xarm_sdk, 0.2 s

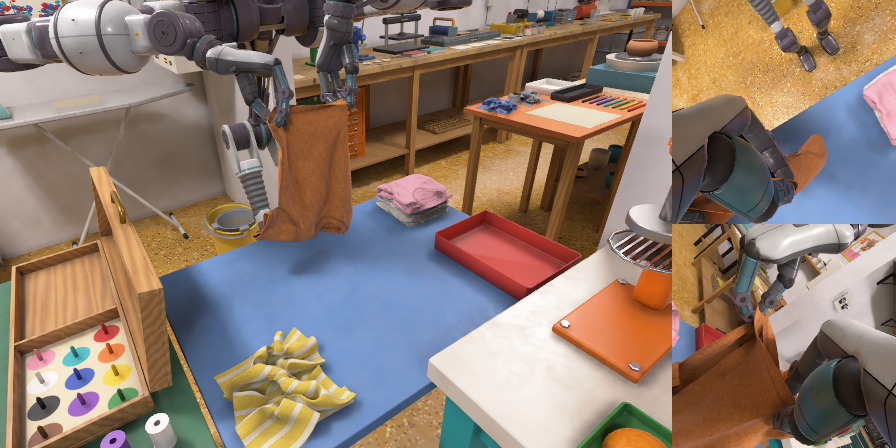R 658 -273 344, 51 8 -86, 47 81 35, 0, tips 20 48 153, 30 63 155, 4 59 154. L 662 -103 348, 58 -11 -81, 81 16 56, 0, tips 21 -53 151, 27 -68 153, 6 -66 153. Base. Camera 1412 -621 585, -73 46 -51, 55 83 -5
right.set_servo_cartesian([658.3, -272.6, 344.2, 157.9, 22.0, 141.0])
right.set_gripper_position(0)
right.move_thumb(19.9, 47.9, 153.4)
right.move_index(30.0, 62.8, 155.0)
right.move_middle(3.6, 59.2, 153.6)
left.set_servo_cartesian([661.9, -103.5, 347.6, 145.4, 10.7, 94.0])
left.set_gripper_position(0)
left.move_thumb(20.9, -53.0, 150.7)
left.move_index(27.0, -68.0, 153.0)
left.move_middle(5.7, -66.3, 153.3)
base.move(0.0, 0.0, 0.0)

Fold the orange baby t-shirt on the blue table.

right.set_servo_cartesian([674.6, -272.8, 327.1, 157.4, 21.7, 140.3])
right.set_gripper_position(3)
right.move_thumb(25.8, 84.3, 136.7)
right.move_index(28.2, 36.5, 142.2)
right.move_middle(6.6, 49.6, 147.9)
left.set_servo_cartesian([677.6, -103.1, 330.4, 146.1, 13.1, 97.6])
left.move_thumb(25.3, -80.2, 137.7)
left.move_index(28.7, -48.5, 144.2)
left.move_middle(6.4, -57.1, 148.3)
